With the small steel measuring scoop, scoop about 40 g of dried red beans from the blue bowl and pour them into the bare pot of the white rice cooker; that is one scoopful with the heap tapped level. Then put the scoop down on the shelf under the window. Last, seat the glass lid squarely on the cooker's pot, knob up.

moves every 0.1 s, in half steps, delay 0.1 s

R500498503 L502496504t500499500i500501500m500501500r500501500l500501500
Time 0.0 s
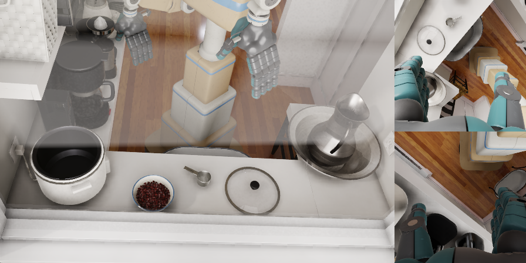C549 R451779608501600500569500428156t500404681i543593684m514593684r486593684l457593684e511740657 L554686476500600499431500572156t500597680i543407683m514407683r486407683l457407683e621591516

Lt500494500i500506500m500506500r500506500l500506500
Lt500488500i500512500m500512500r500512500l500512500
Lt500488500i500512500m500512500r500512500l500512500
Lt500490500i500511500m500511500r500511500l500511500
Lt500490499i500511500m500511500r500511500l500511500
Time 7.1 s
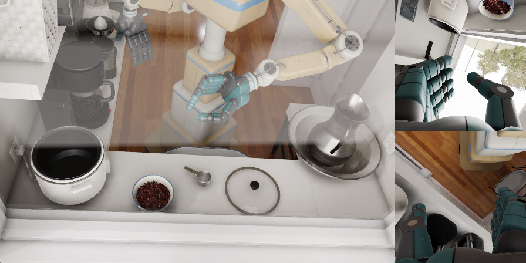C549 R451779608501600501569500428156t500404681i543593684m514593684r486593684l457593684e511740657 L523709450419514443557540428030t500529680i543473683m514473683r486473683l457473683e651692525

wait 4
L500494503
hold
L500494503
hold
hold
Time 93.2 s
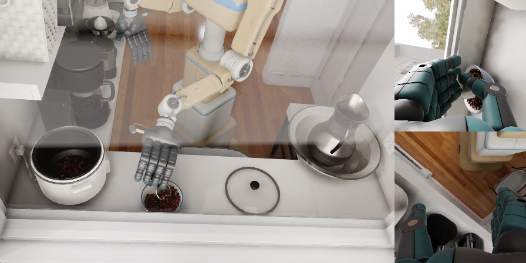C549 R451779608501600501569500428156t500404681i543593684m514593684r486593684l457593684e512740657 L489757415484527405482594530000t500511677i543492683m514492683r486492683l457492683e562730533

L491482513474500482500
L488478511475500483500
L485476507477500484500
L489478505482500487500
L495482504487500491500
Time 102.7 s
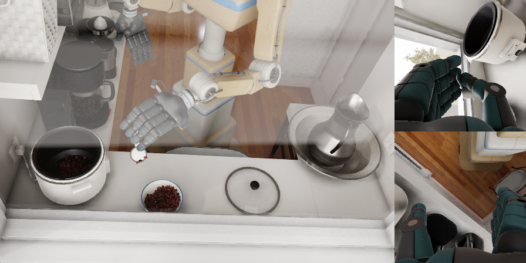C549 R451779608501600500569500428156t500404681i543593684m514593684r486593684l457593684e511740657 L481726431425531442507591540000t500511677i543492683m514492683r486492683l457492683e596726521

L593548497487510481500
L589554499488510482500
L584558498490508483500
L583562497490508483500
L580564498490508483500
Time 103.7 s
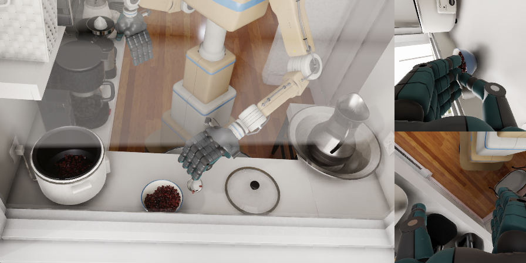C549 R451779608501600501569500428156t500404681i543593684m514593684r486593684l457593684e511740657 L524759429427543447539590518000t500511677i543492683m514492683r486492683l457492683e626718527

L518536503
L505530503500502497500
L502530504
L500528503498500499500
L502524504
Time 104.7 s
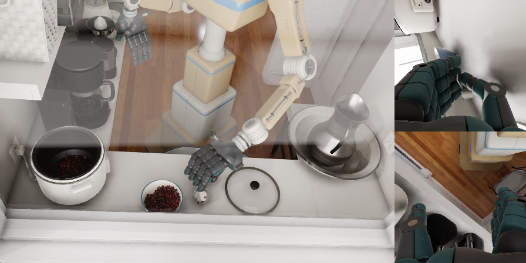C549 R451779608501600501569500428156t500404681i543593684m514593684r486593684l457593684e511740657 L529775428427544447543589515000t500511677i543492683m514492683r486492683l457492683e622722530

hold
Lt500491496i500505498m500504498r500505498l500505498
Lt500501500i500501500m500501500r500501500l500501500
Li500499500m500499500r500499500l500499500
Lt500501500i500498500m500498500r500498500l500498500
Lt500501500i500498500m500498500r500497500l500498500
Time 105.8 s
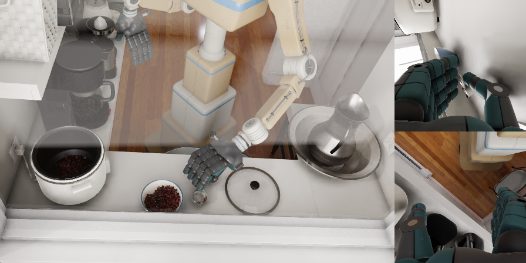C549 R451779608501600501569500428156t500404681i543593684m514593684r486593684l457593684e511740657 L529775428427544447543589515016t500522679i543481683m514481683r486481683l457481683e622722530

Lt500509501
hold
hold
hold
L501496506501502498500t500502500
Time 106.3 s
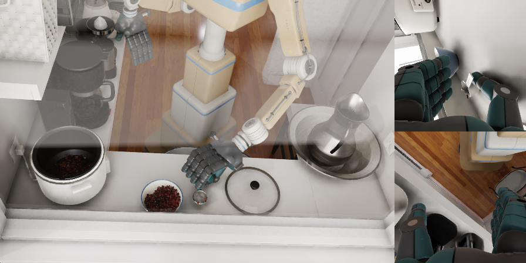C549 R451780608501600501569500428156t500404681i543593684m514593684r486593684l457593684e511740657 L529775428427544447543589515044t500537680i543468683m514468683r486468683l457468683e622722530

L501496506500502493500
L503498507502504484500
L503498510505508476500
L503498510506510470500
L506498509506512467500t500499500
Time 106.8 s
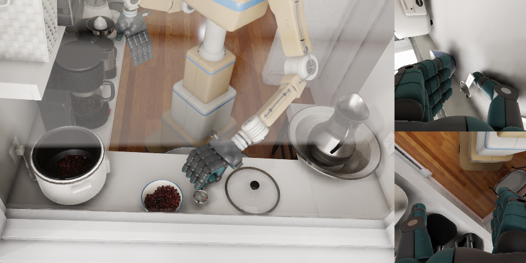C549 R451779608501600501569500428156t500404681i543593684m514593684r486593684l457593684e511740657 L529775429431553451554583515045t500539680i543468683m514468683r486468683l457468683e623721528

L506500509507512466500
L506500509507510466500
L506502509507510463500
L507502510507512463500
L505502511507512466500t500502500
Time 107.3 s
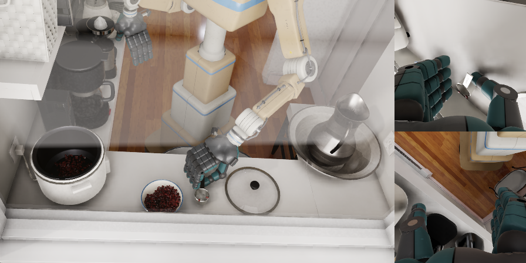C549 R451780608500600501569500428156t500404681i543593684m514593684r486593684l457593684e511740657 L531777431448576461579560513043t500537680i543468683m514468683r486468683l457468683e619718521

L505502511507512466500
L505500511506510467500t500503501
L505496511506508470500
L506482509505506479500
L511462505501504491500t500499500
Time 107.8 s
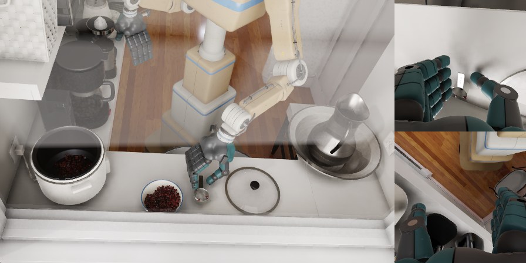C549 R451780608501600501569500428156t500404681i543593684m514593684r486593684l457593684e511740657 L533778434472592471595531506045t500538681i543468683m514468683r486468683l457468683e607718515

L514454505t500497500
L512456504500500500500
L508468503
hold
hold
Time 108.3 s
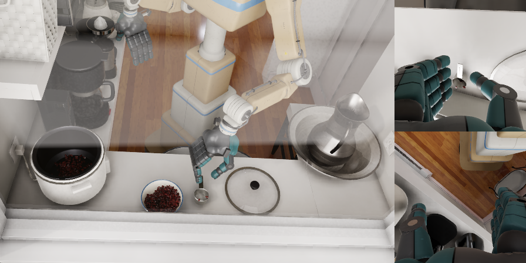C549 R452779608501600501569500428156t500404681i543593684m514593684r486593684l457593684e511740657 L536769434474592471596529505043t500537681i543468683m514468683r486468683l457468683e612715513

hold
hold
L500484500501504498500t500504499i500495500m500495500r500495500l500495500
L498470496504512498500
L502458490510520497500t500504500
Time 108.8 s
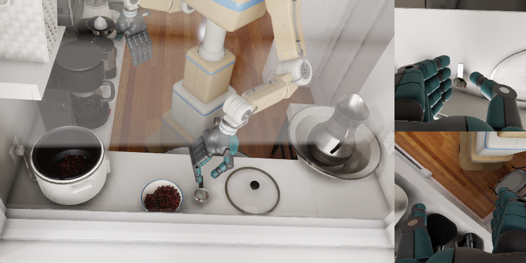C549 R451779608501600501569500428156t500404681i543593684m514593684r486593684l457593684e511740657 L536767434474593473596528503046t500537680i543465683m514465683r486465683l457465683e611713510

L515452486513526495500
L540454484515530493500
L566462486516532494500
L587476488515530496500
L602488491512526496500
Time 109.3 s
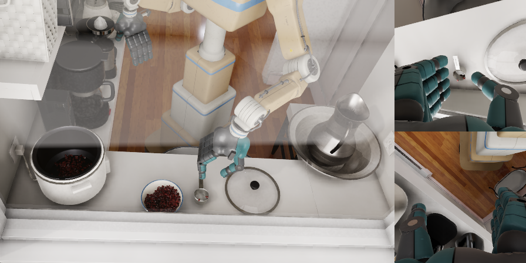C549 R451780608501600501569500428156t500404681i543593684m514593684r486593684l457593684e511740657 L544758430474596490596524483051t500540680i543463683m514463683r486463683l457463683e614702502

L607498495511524495500
L604504495510522497500
L597510498508518496500
L589510499506514495500
L566506500505510496500
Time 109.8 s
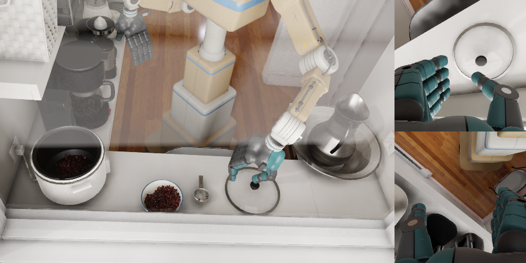C549 R452779608501600501569500428156t500404681i543593684m514593684r486593684l457593684e511740658 L572758428476597506590524465051t500540680i543463683m514463683r486463683l457463683e623691499

L543504501504506498500
L522500503
hold
hold
hold
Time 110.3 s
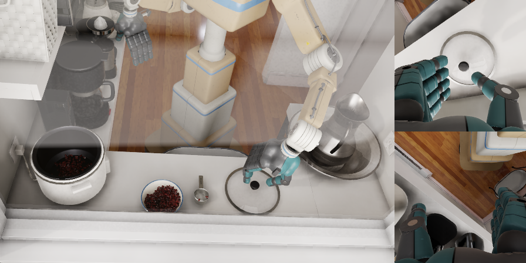C549 R451779608501600501569500428156t500404681i543593684m514593684r486593684l457593684e511740658 L582760427478597510589524461051t500540680i543463683m514463683r486463683l457463683e625689499

hold
hold
L499510504
L499524504
L501530506
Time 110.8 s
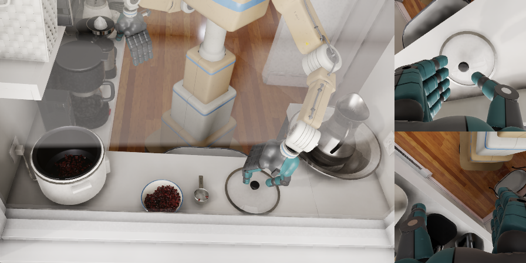C549 R452779608501600501569500428156t500404681i543593684m514593684r486593684l457593684e511740658 L582762427478597510589524461051t500540680i543463683m514463683r486463683l457463683e625690499

L501532506
L500534507
L501532506
L499530504
L499524504
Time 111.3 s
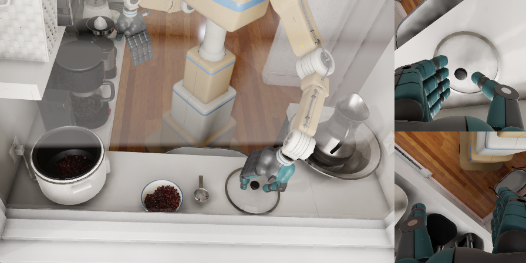C549 R451779608501600501569500428156t500404681i543593684m514593684r486593684l457593684e511740658 L582772428478597510589524461051t500540680i543463683m514463683r486463683l457463683e621695500

L499512504
hold
hold
hold
Lt500495500i500505500m500505500r500505500l500505500
L503498507
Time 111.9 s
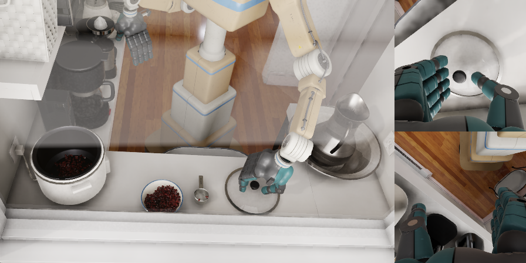C549 R451780608501600501569500428156t500404681i543593684m514593684r486593684l457593684e511740658 L582775427478597509589524461051t500539680i543463683m514463683r486463683l457463683e619696500

L503498507t500495500
Lt500495500i500505500m500505500r500505500l500505500
L501498506t500495500
Lt500495500i500504500m500504500r500504500l500504500
L499498504t500495500i500504500m500504500r500499500l500504500
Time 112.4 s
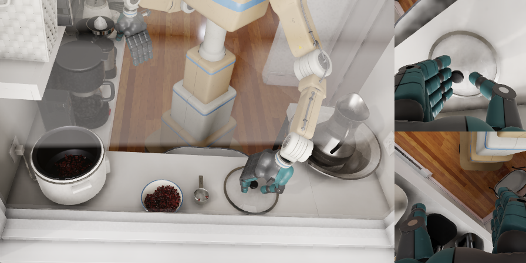C549 R451779608501600501569500428156t500404681i543593684m514593684r486593684l457593684e511740658 L582775428478597510589524461038t500533680i543470683m514470683r486470683l457470683e620696501

Lt500496500i500505500m500505500r500499500l500505500
Lt500496500m500499500
L502498504t500496500i500505500m500499500l500505500
Lt500496500
Lt500496500
Lt500496500
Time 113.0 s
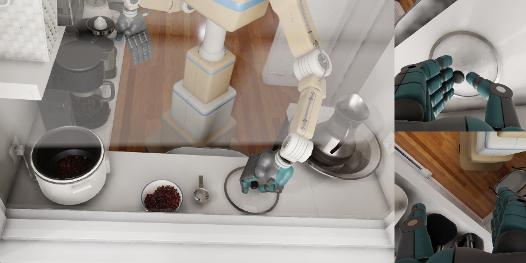C549 R451780608501600501569500428156t500404681i543593684m514593684r486593684l457593684e511740658 L582776428478597510589524461026t500525680i543473683m514473683r486473683l457473683e619696501

Lt500496500i500505500l500505500
Lt500501500
hold
Lt500495498i500502499m500502499r500502499l500502499
L499486504t500485495i500506498m500506498r500506498l500506498
L499474504t500477490i500510497m500510497r500510497l500510497
L500458503t500477490i500510497m500510497r500510497l500510497
L499454504t500484493m500508498r500508498
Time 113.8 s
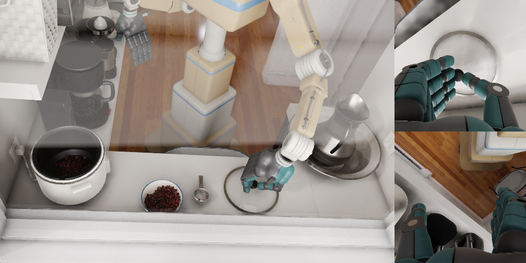C549 R451779608501600501569500428156t500404681i543593684m514593684r486593684l457593684e511740658 L582773428478597510589524461008t500513676i543479682m514479682r486479682l457479682e621696501

L500460503t500491497i500505499m500505499r500505499l500505499
L499470504t500495499i500504500m500504500r500504500l500504500
L500480503t500513509i500497503m500497503r500497503l500497503
Lt500511509i500498503m500498503r500498503l500498503
Li500500502m500500502r500500502l500500502
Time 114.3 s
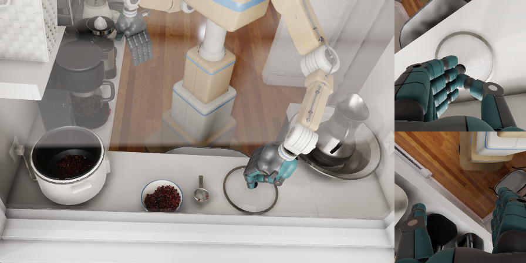C549 R451780608501600501569500428156t500404681i543593684m514593684r486593684l457593684e511740658 L582765428478597510589524461000t500506675i543483682m514483682r486483682l457483682e624692500

Lt500503504i500503501m500503501r500503501l500503501
Lt500500502i500504501m500504501r500504501l500504501
L501496506t500508500i500499500m500499500r500499500l500499500
L499498504498500499500t500514500i500492500m500492500r500492500l500492500
L498500506497500498500t500519500i500486500m500486500r500486500l500486500
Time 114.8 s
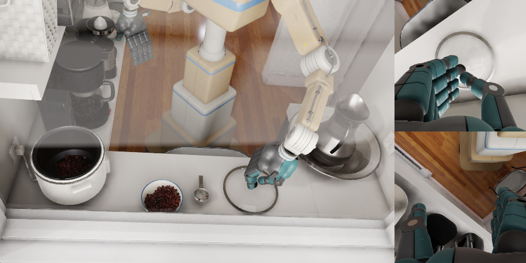C549 R451779608501600501569500428156t500404681i543593684m514593684r486593684l457593684e511740658 L582766428478597510589524461004t500514680i543485684m514485684r486485684l457485684e624692500

L495502507498500496500t500520500i500484500m500484500r500484500l500484500
L495502507497500493500t500519500i500484500m500484500r500484500l500484500
L493504507496500492500
L494506508495500489500
L494506508496500492500i500498500m500498500r500498500l500498500
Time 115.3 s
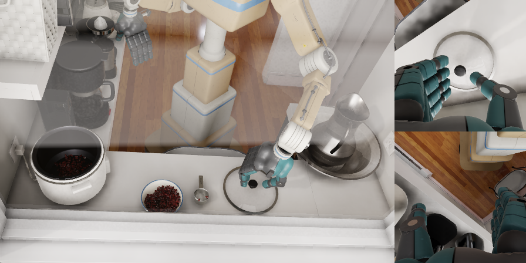C549 R451780608501600501569500428156t500404681i543593684m514593684r486593684l457593684e511740658 L581768429485599507590516460050t500539680i543463684m514463684r486463684l457463684e623694501

L495504507496500495500
L497502505496500495500
L498502503498500496500
L499510504
L499522504
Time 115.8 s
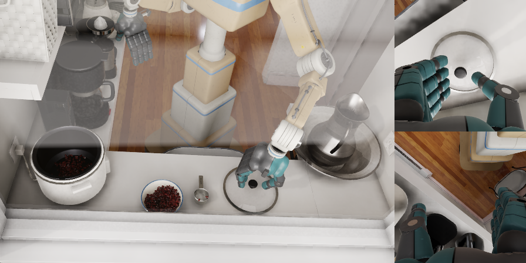C549 R451779608501600501569500428156t500404681i543593684m514593684r486593684l457593684e511740658 L580771429489599504591512460052t500540680i543463684m514463684r486463684l457463684e622696502

L499526504
L499524504
L502512504
hold
hold
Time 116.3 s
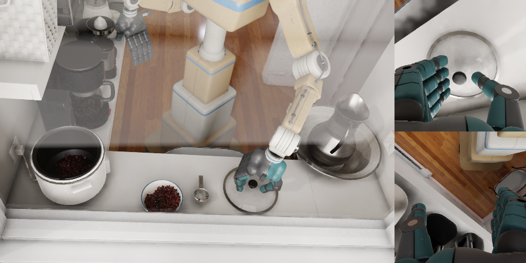C549 R451779608501600501569500428156t500404681i543593684m514593684r486593684l457593684e511740658 L580776429489599505591512460052t500540680i543463684m514463684r486463684l457463684e620699503

hold
L500498503t500497500i500503500m500503500r500503500l500503500
L502500504t500495500i500505500m500505500r500505500l500505500
L501500506i500505500m500505500r500505500l500505500
L501502506t500495500i500505500m500505500r500505500l500505500
L499504504t500495500i500505500m500505500r500505500l500505500
L499504504t500495500i500505500m500505500r500505500l500505500
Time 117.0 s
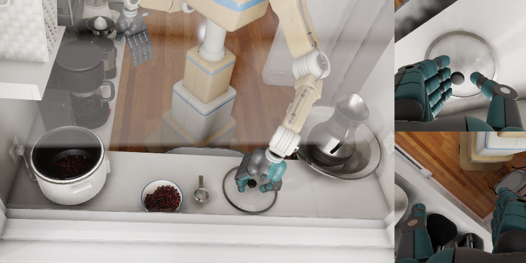C549 R451779608501600501569500428156t500404681i543593684m514593684r486593684l457593684e511740658 L581776429489599504591512460042t500536680i543468684m514468684r486468684l457468684e620699503

Li500506500m500506500r500500499l500506500
L502506504t500495501i500506500m500506500r500499500l500506500
Li500506500m500501500l500506500
Lt500495500
Lt500495499i500507499l500507499
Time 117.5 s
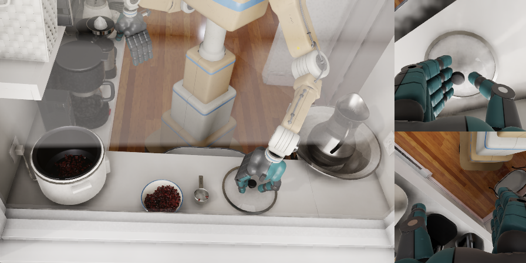C549 R451780608501600500569500428156t500404681i543593684m514593684r486593684l457593684e511740657 L580776429490599504591511460034t500532681i543472684m514472684r486471684l457472684e619699503

Lt500494499
Lt500495500
hold
Lt500496500
Lt500496500
Li500502499l500502499
L503496507t500496500
L501486508
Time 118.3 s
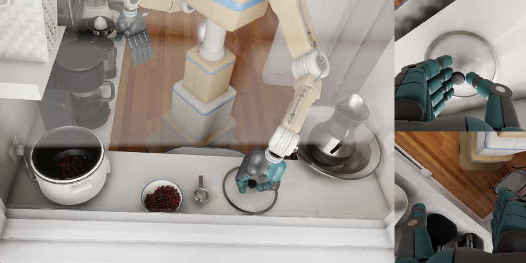C549 R451780608501600501569500428156t500404681i543593684m514593684r486593684l457593684e511740657 L580777429489599504591511460028t500526680i543472684m514472684r486472684l457472684e619699503

L501470506t500501501i500501500m500501500r500501500l500501500
L499458504t500492497i500505499m500505499r500505499l500505499
L499462504t500483493i500510497m500510497r500510497l500510497
L499472504t500476489i500512496m500512496r500512496l500512496
L499484504t500500502i500502501m500502501r500502501l500502501
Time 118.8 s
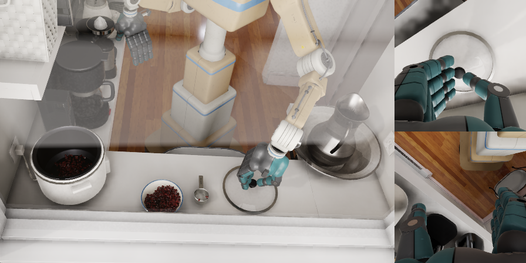C549 R451779608501600501569500428156t500404681i543593684m514593684r486593684l457593684e511740658 L580769429489599504591512460006t500513675i543481681m514481681r486481681l457481681e623696502

L500492503t500505505i500500502m500500502r500500502l500500502
Lt500507506i500500502m500500502r500500502l500500502
Lt500502503i500503501m500503501r500503501l500503501
Lt500498501i500504500m500504500r500504500l500504500
Lt500497500i500504500m500504500r500504500l500504500
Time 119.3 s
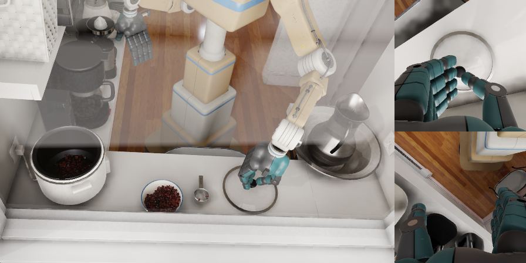C549 R451779608501600501569500428156t500404681i543593684m514593684r486593684l457593684e511740658 L580769429489599505591512460008t500516680i543482683m514482683r486482683l457482683e623696502

Lt500496500i500505500m500505500r500505500l500505500
L500496503t500496500i500504500m500504500r500504500l500504500
Lt500502500i500500501m500500501r500500501l500500501
Lt500511500i500493500m500493500r500493500l500493500
L499498504t500517500i500487500m500487500r500487500l500487500
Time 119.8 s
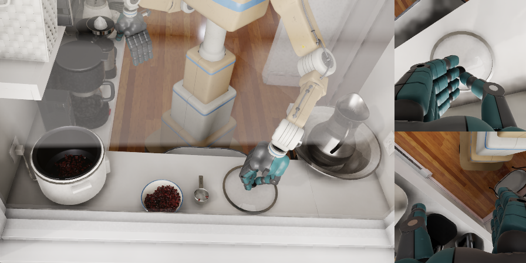C549 R451779608501600501569500428156t500404681i543593684m514593684r486593684l457593684e511740658 L580769429489599505591512460001t500513680i543486684m514486684r486486684l457486684e623695502

L498498506500500503500t500520501i500485500m500485500r500485500l500485500
L498500506502500504500t500516500i500487500m500487500r500487500l500487500
L498500506502500504500
L498500506502500504500
L498500506502500504500t500503500
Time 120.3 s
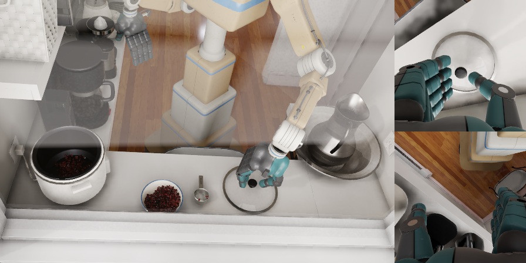C549 R451779608501600501569500428156t500404681i543593684m514593684r486593684l457593684e511740658 L580770430486599506590515460039t500533680i543469684m514469684r486469684l457469684e623696502

L498498506500500503500
L499504504
L501514506
L499522504
L499522504
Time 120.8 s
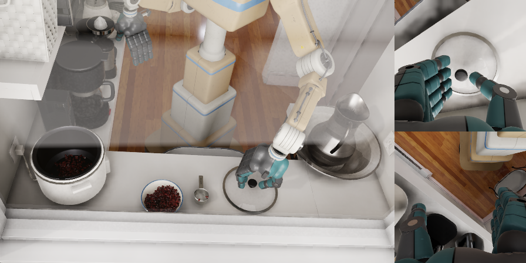C549 R451779608501600501569500428156t500404681i543593684m514593684r486593684l457593684e511740658 L580774430485599507590517460041t500535680i543468684m514468684r486468684l457468684e622698502

L500514503
hold
hold
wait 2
Lt500497500i500504500m500504500r500504500l500504500
Lt500495500i500505500m500505500r500505500l500505500
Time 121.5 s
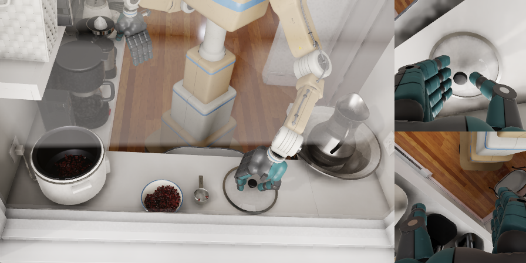C549 R451779608501600501569500428156t500404681i543593684m514593684r486593684l457593684e511740658 L580776430485599507590516460041t500535680i543468684m514468684r486468684l457468684e621699503

L500498503i500505500m500505500r500505500l500505500
Lt500496500i500505500m500505500r500505500l500505500
L500496503t500496500i500505500m500505500r500505500l500505500
Lt500496501i500505500m500505500r500499500l500505500
Lt500496501i500506500m500506500r500498500l500506500
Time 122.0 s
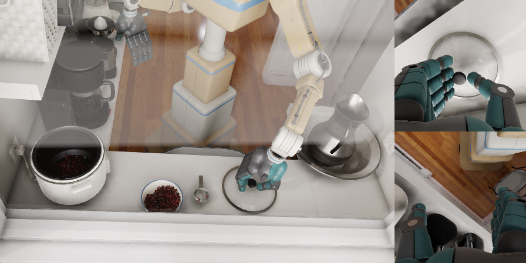C549 R451780608501600501569500428156t500404681i543593684m514593684r486593684l457593684e511740658 L580776430485599507590517460030t500530680i543475684m514475684r486475684l457475684e620699503

Lt500501500i500506500m500506500l500506500
hold
Li500507499m500507499l500507499
hold
Li500506500m500506500l500506500
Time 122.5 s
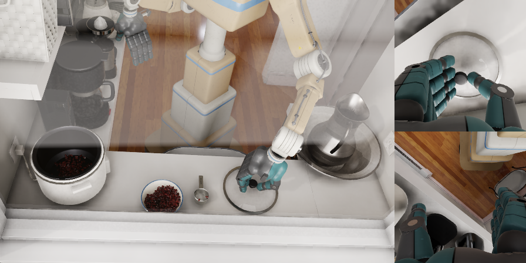C549 R451780608501600501569500428156t500404681i543593684m514593684r486593684l457593684e511740658 L580776430485599507590517460027t500531680i543478684m514478684r486478684l457478684e620698503

hold
Li500506500m500506500l500506500
Li500507499m500507499l500507499
Lt500499500
Li500507499m500507499l500507499
Lt500499500
hold
Lt500499500
Lt500498499i500502499m500502499r500502499l500502499
Lt500488497i500506498m500506498r500506498l500506498
Lt500479492i500510496m500510496r500510496l500510496
Lt500473490i500512495m500512495r500512495l500512495
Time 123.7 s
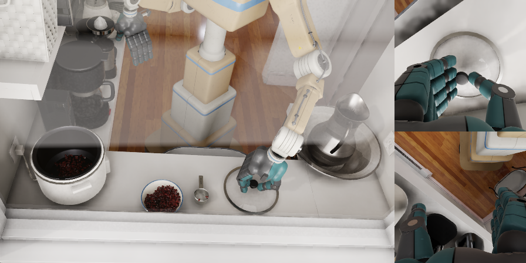C549 R451780608501600501569500428156t500404681i543593684m514593684r486593684l457593684e511740658 L580776430485599507590516460024t500532680i543482684m514482684r486481684l457482684e620698503

hold
Lt500475491i500511496m500511496r500511496l500511496
hold
hold
hold
L500498503
hold
hold
L499500504
hold
hold
hold
hold
L499502504
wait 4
L501500506
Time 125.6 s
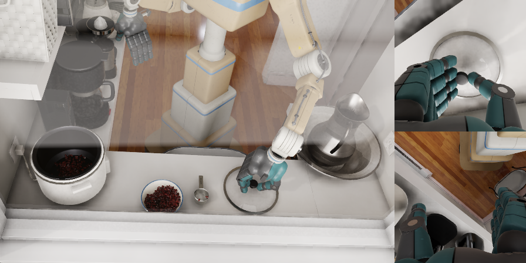C549 R451780608501600501569500428156t500404681i543593684m514593684r486593684l457593684e511740657 L580776430485599506590517460022t500530680i543482683m514482683r486482683l457482683e620699502

L501498506
L502496504
hold
L499492504
L499490504
L500486503
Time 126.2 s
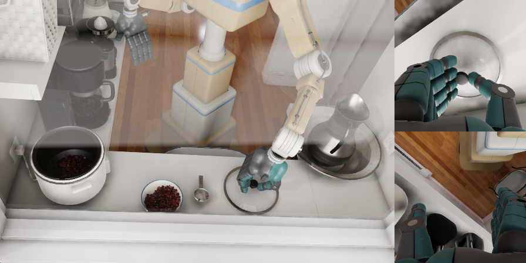C549 R451779608501600501569500428156t500404681i543593684m514593684r486593684l457593684e511740658 L580776430484599507590517460022t500530680i543482683m514482683r486482683l457482683e621698503

L500480503
L499472504
L499468504
L500464503
L500466503
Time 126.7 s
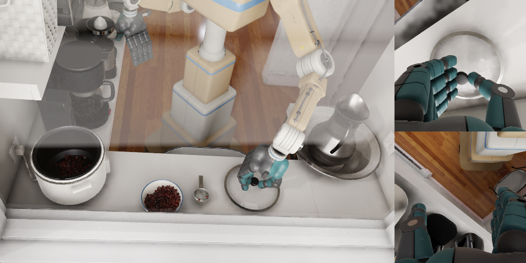C549 R451779608501600501569500428156t500404681i543593684m514593684r486593684l457593684e511740658 L580771430485599507590517460022t500530680i543482683m514482683r486482683l457482683e623696502

L500474503
L500482503
hold
hold
hold
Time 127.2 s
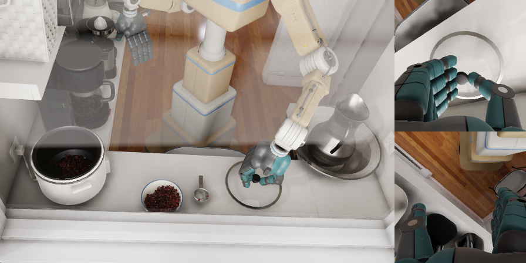C549 R451779608501600501569500428156t500404681i543593684m514593684r486593684l457593684e511740658 L580767430485599507590517460022t500530680i543482683m514482683r486482683l457482683e624694502

L487486505499496502500
L465476507499492502500
L440464509500488503500
L420456510499482504500
L408452509498480506500
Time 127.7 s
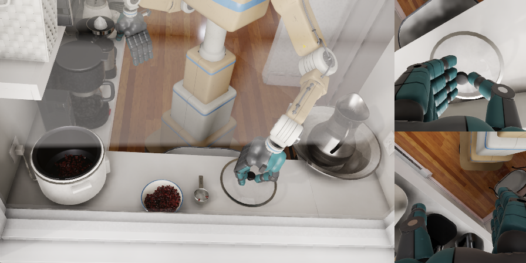C549 R452779608500600501569500428156t500404681i543593684m514593684r486593684l457593684e511740658 L572763431483598506592518465022t500530680i543482683m514482683r486482683l457482683e623694501

L404450511498478506500
L403450512499478504500
L401452511499478504500
L399454512500478507500
L399454512500478507500
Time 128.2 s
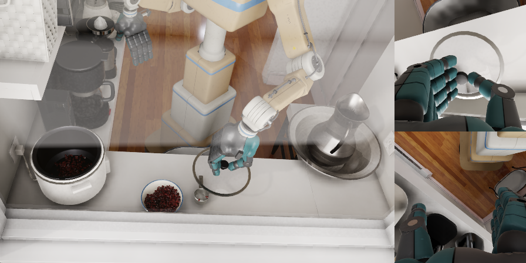C549 R451780608501600501569500428156t500404681i543593684m514593684r486593684l457593684e511740658 L543750433478597500597522487022t500530680i543482683m514482683r486482683l457482683e608699497

L400456513498478506500
L400458513498478506500
L399460512497478508500
L398460513497478508500
L398462513498478506500t500476491m500512495
